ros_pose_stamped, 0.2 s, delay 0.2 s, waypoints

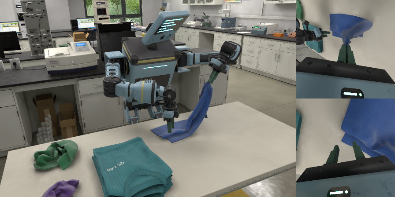R 553 -79 880, 1 4 -100, -74 67 2, 42. L 479 216 1090, -1 -50 -87, -1 87 -50, 3. Base. Camera 1562 -599 1516, -87 33 -37, 37 93 -3
right_pose: {position: {x: 0.5526, y: -0.0793, z: 0.8802}, orientation: {x: -0.406, y: 0.914, z: 0.017, w: 0.014}}
right_gripper: {position: 0.0424}
left_pose: {position: {x: 0.4794, y: 0.2158, z: 1.0904}, orientation: {x: 0.001, y: -0.966, z: 0.258, w: 0.008}}
left_gripper: {position: 0.0032}
base: {forward: 0.0000, left: 0.0000, turn_left: 0.000}

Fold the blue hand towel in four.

right_pose: {position: {x: 0.5508, y: -0.1108, z: 0.8802}, orientation: {x: -0.408, y: 0.913, z: 0.018, w: 0.017}}
left_pose: {position: {x: 0.4775, y: 0.1843, z: 1.0904}, orientation: {x: -0.001, y: -0.966, z: 0.258, w: 0.006}}
left_gripper: {position: 0.0019}
base: {forward: 0.0018, left: 0.0298, turn_left: 0.000}
